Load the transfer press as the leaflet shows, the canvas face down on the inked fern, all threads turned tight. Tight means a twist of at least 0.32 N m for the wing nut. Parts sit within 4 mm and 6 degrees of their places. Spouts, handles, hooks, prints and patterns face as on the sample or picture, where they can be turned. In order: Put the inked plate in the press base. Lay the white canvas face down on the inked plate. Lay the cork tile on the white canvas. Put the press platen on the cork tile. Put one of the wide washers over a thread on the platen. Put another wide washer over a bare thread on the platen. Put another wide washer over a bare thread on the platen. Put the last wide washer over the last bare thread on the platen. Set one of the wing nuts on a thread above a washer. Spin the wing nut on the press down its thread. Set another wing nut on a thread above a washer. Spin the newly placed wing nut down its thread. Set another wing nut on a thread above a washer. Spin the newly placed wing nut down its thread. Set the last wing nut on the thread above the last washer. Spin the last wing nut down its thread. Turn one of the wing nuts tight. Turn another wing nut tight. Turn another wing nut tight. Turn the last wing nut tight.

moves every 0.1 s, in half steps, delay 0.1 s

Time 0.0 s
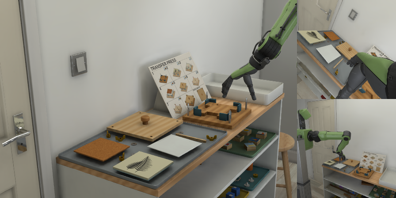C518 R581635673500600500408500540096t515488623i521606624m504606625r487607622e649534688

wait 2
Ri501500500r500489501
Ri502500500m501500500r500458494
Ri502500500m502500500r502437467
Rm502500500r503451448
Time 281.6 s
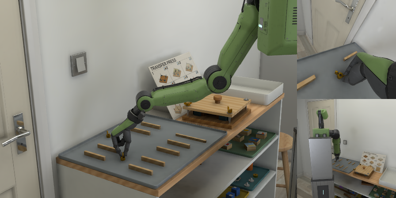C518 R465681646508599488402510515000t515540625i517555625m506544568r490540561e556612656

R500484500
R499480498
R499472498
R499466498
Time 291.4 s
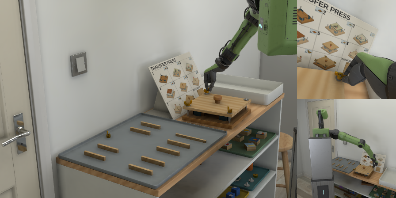C518 R568664794490599489440503580000t515539624i516558626m507544566r490541560e611564735

R505502496499492498500t500495500i500504500
R505498494501490496500t500487500i499513500m500500502r500499503
R505496494501488496500t500480500i499523499m500501504r500499505
R503498495501486497500t500475500i499528499
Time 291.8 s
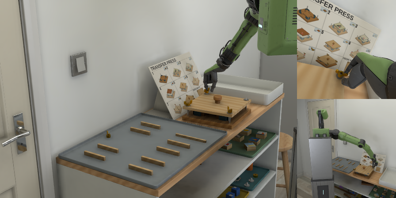C518 R569664793493599489435504576016t515526625i516571626m507544568r490540562e611563735

R503498497501484497500i499515500m500500505r500500503
R505498496501484496500m500499504
R505496496501484496500
R505496494501484497500i500499500r501500501
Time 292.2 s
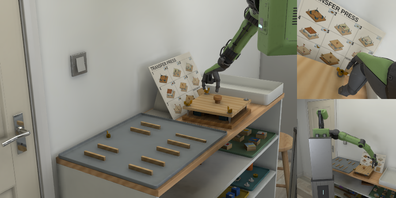C518 R570663792497599489427505568041t515509625i515586626m507544574r490540565e611563736

R505496494503484497500
R505496494503484497500r500500501
R505496494501484497500
R505496494501486497500
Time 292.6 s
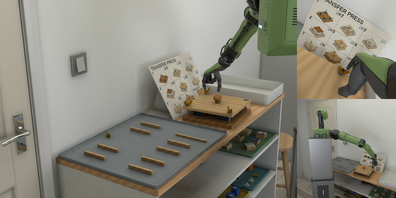C518 R571663791500600490419506559042t515508624i515586625m507543574r490540566e611563736

R505496494501486497500
hold
hold
hold
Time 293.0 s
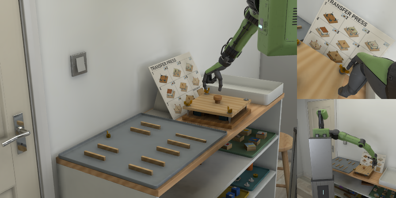C518 R572662791502600491416506553042t515508624i515586625m507543574r490540566e611563736

hold
R508496500501498497500
R516496499501496496500
R520496498498496494500
R522498495496496495500
R518498490494494495500
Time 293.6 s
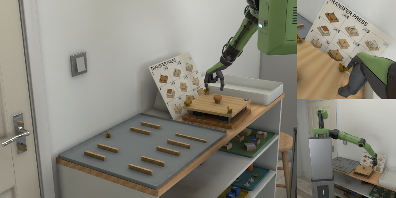C518 R575661791505599491415509551043t515508624i515588625m507543574r490540566e611561736

R517498486492494496500i500497500
R509498482492494496500i500495500
R505498482491494499500
R498498480492494500500i501494500
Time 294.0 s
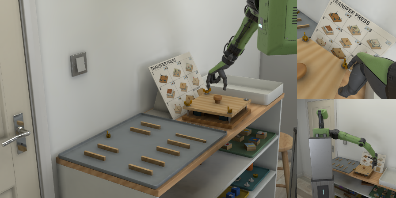C518 R577661788508599487413514547043t515508624i514589625m507543574r490540566e611559736

R492500480494494502500i501493500
R483500480494494502500
R480498483497496503500
R475500487497498505500i502496501
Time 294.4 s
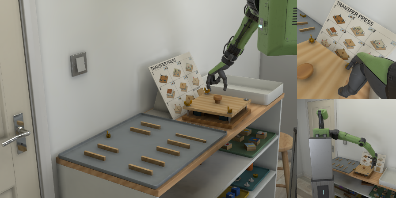C518 R576661784508598482411515543041t515508624i514584625m507543574r490540566e611559737

R472500492500500506500i502499501
R472502498502502506500i502502501
R476502503504504505500i501505500
R480502508506506505500i500506500
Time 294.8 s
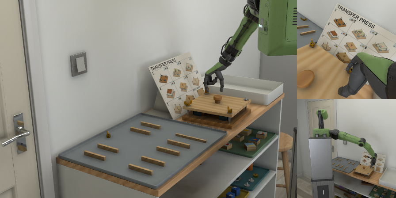C518 R571662783503598483411511544038t515508624i516579626m507543574r490540566e610561736

R486502515508506504500i500507500
R491502518507508502500i499506500
R498500520507508502500i499505500
R505500517506508500500i499504499
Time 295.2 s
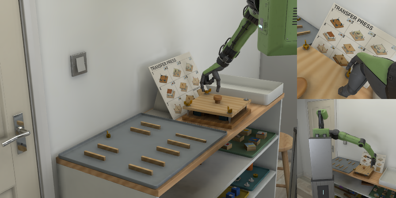C518 R568662786500599487413507549041t515508624i516584626m507543574r490540566e610562736

R510502518506506498500i499504499
R515500516506504498500
R519500515505504496500i498502500
R524498509503502495500
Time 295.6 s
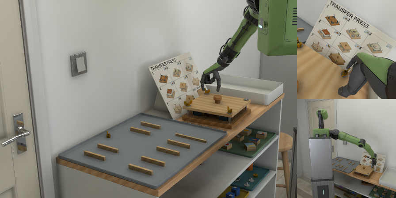C518 R570662790501600491415506552042t515508624i516587625m507543574r490540566e611563736

R525498505500500494500
R525498501498498494500i499499500
R523498493496496495500i499498500
R519498488494494495500i499496500
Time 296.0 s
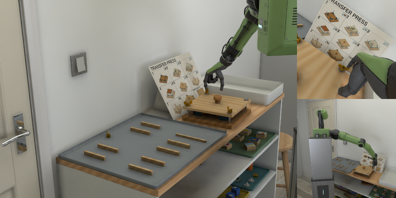C518 R576662790506599490415510551044t515508624i515590625m507543574r490540566e611561736

R516498485492494496500i499495500
R509498482493494498500i500494500
R502498480494494500500i501494500
R495498478492494500500i501494500
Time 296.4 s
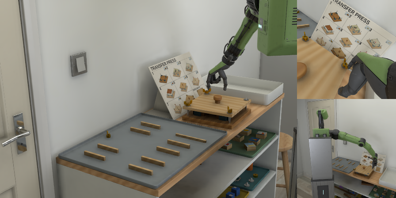C518 R578662787508599486413514547043t515508624i514588625m507543574r490540566e612560736

R491500478492494502500i501494500
R484500482i502494500
R478500484497498503500
R475500487497498505500
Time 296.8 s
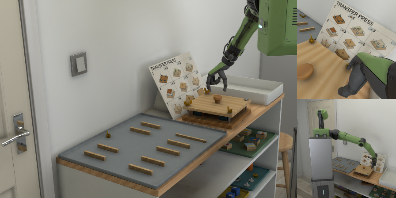C518 R576662784507598483412514544041t515508624i514584625m507543574r490540566e611560737

R472500492500500506500i502499501
R472500498504502505500
R476500505504504505500i501504501
R480502510506506505500i501505500
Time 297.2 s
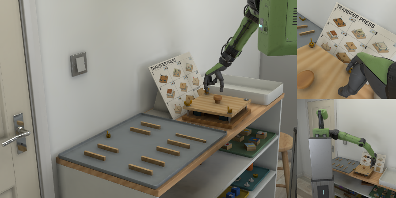C518 R571662783503598483411511545038t515508624i516579625m507543574r490540566e610561736

R486502515508506504500i500506500
R493502517507506502500i499506500
R500500519507508502500i499506500
R506500519506508500500
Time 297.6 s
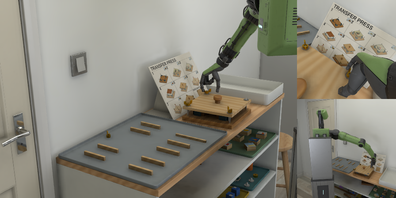C518 R568662786500599487413506549040t515508624i516584626m507543574r490540566e610562736

R512500519506506498500i499504499
R515500516505504496500
R519500513505504496500
R524500509503502495500i498502500
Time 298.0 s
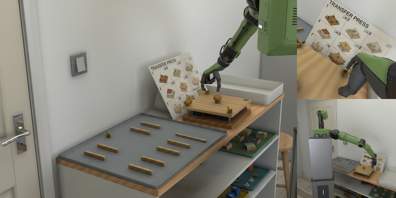C518 R570662790501600491415506553042t515508624i516587625m507543574r490540566e611563736

R526498504501500496500i498500500
R525498499498498494500
R523498493496496495500i499497500
R517498488492494496500i499496500
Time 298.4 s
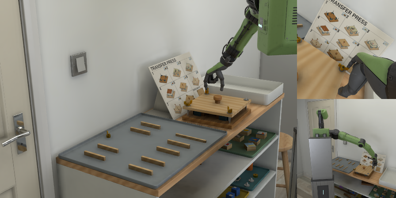C518 R576662790505599491415509552044t515508624i515590625m507543574r490540566e612561736

R514498485492494496500i499495500
R507498481493494498500i500494500
R502498479493494498500i501494501
R497500478492494500500i501494501
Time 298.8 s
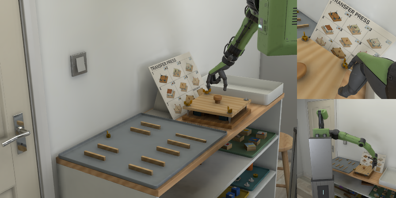C518 R577662788507599486413513548043t515508624i513588625m507543574r490540566e612560736

R490500480492494502500i502493501
R482500483495496504500i502494500
R476500484497496503500i502495500
R475500487499498504500i502497500
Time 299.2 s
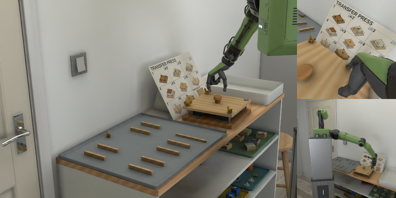C518 R575662784506598482412514545040t515508624i514582625m507543574r490540566e611560736

R472500492500500506500
R475500499502502506500i501503500
R477502507504504505500i501505500
R481502512506506505500i501506500
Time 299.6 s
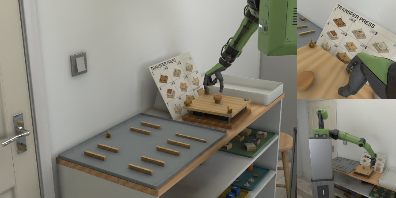C518 R570662783503599483412510545038t515508624i516579625m507543574r490540566e611561736

R486502515508508504500i500507500
R493502519507508502500i499506500
R501502518507508502500i499505500
R506500519506508500500i499504500
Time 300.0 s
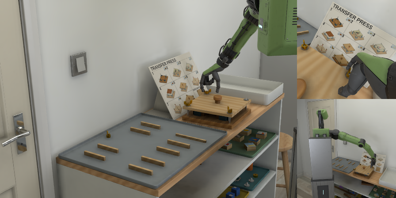C518 R568663787499599488414505551041t515508624i516585626m507543574r490540566e611563736

R512500517506506498500
R517500516505504496500i499503499
R521500514505502494500i498503499
R524498509
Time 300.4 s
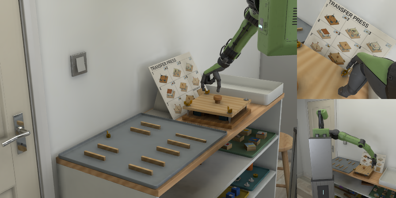C518 R570663790500600491416505554042t515508624i516587625m507543574r490540566e611563735

R524498503499500496500i498500500
R524498497496498495500
R523498493496496495500i499497500
R516498491496496495500i499496500
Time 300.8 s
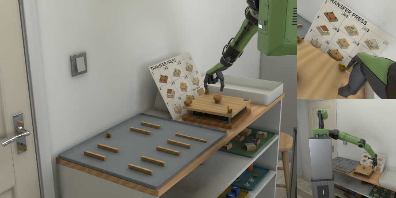C518 R575663790504599490415509553044t515508624i515590625m507543574r490540566e612562736

R508498491497496497500i500495500
R502498493i500494501
Ri501494501
R501500496i501494501
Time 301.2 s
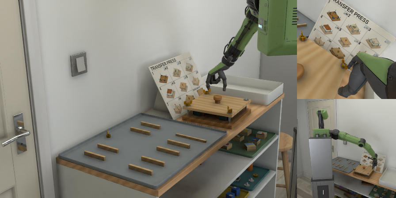C518 R577662789506599489414511550043t515508624i514588625m507543574r490540566e612561736

Ri501494500
hold
hold
hold
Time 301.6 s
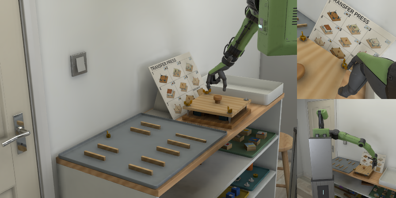C518 R577662789506599488414511550041t515508624i515585625m507543574r490540566e612561736

R499494503
R497488505500496500500
R497476505499490496500
R496468508498486492500
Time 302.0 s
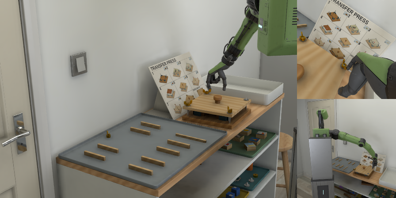C518 R577661790507599488413512549040t515508624i515583625m507543574r490540566e611560737

R486468515501490496500i500501500
R475474522506496500500i500503500
R470486526510504505500
R472496523513508507500i500502500
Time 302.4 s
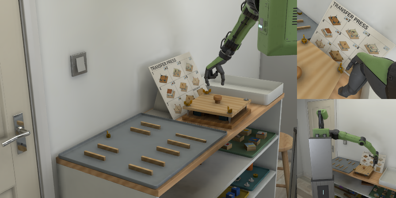C518 R573655794509599491411513544040t515508624i515584625m507543574r490540566e607557738

R483500514
hold
hold
hold
hold
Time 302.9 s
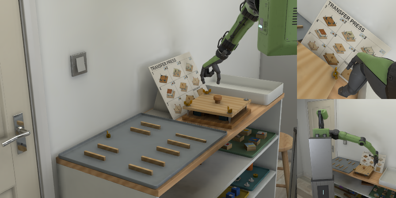C518 R570655796507600495412508547041t515508624i515585625m507543574r490540566e607558738

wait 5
R492494507503506497500t500503500i500497500
R483488512505512494500t500511500i500488500
R475488514506516494500t500511500i500488500
R471492513511520495500t500510500i500488500
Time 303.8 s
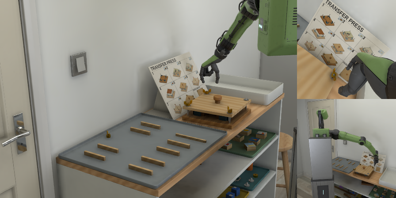C518 R567653798509600497416509554028t515517625i515575625m507543574r490540566e604555739

R466494513514526498500t500509500i500488500
R463496509514528504500t500509500i500495500
R464498507515530508500t500509500i500494500
R466498504516530512500t501504499i501493499r500500499
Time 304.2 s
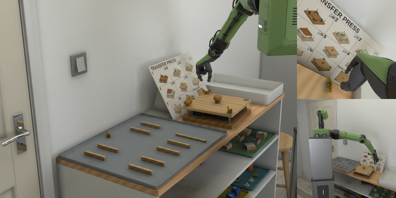C518 R561653801509600504427504568014t515526625i515566626m507543574r490540566e599551740

R470496503517530514500t501515495i503480494m500500498r500500497
R471494501515530516500t500503499i500496499m500500501r501500500
R474492496514530517500t501511497i501492497m500500499r500500499
R477492493514528519500t499495502i498510503m500500501r500500502
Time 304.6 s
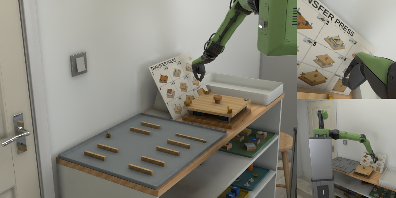C518 R554652802501599514444489582000t515536622i517554623m507543574r490540565e598551740

R476490489515528521500
R477488486513530523500r500500501
R474484483513530523500t500497501
R473482479512530526500
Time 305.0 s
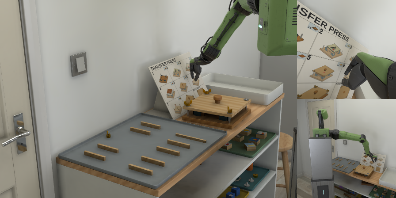C518 R548649799489596527469471591006t515532624i515562625m507544574r490540566e598552739

R468478477510530526500
R465474473511528528500
R463468469509530529500
R463466468508530531500
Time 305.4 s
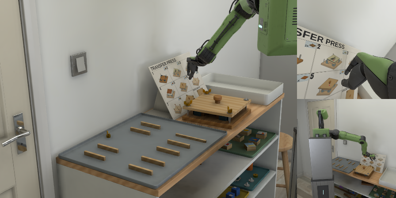C518 R541645795478591536493462592007t515531624i515562625m507544574r490540566e600557739

R464464465508530531500
R467462462506532532500
R473462460504534532500
R476462457504534532500
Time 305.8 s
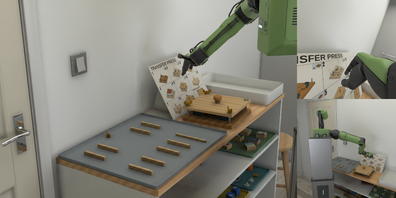C518 R533637788467582547524459588007t515531624i515562625m507544574r490540566e600563737

R478464455501534531500
R479464454499536530500
R483466453498538528500
R485466452496538528500
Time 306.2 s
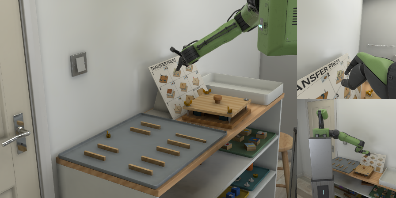C518 R528629779463574557554467578007t515531624i515562625m507544574r490540566e598573733

R483468453493540525500
R481468453492540521500
R479474465490534516500
R478482477490526509500
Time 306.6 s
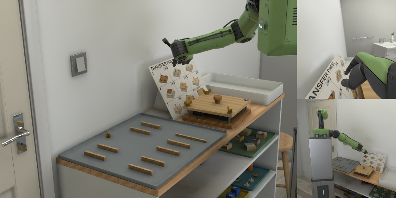C518 R524622768469571563580484557007t515531624i515562625m507544574r490540566e590583727

R483492493490518503500
R488498502491510499500
R493500504
hold
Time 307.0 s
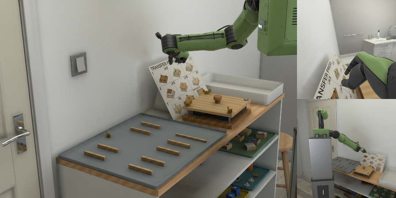C518 R521621767474574562585487551007t515531624i515562625m507544574r490540566e584586725

R500500500500500500500
hold
B500500501
B500500509
B500500525
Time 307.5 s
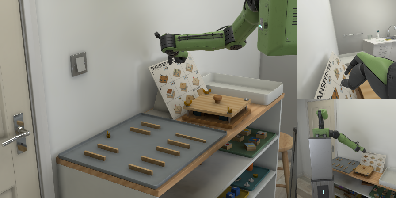C518 R521621767474575561585487551007t515531624i515562625m507544574r490540566e583586724

R499498496 B500500543
B500500557
R496498495500500500500 B500500566
B500500569
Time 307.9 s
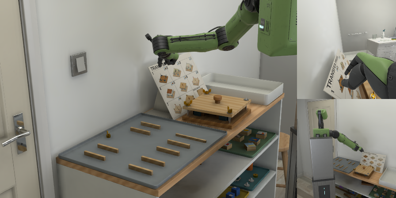C518 R502621753466575557578488562007t515531624i515562625m507544574r490540566e567586718

B500500566
B500500558
B500500545
R501500502 B500500528
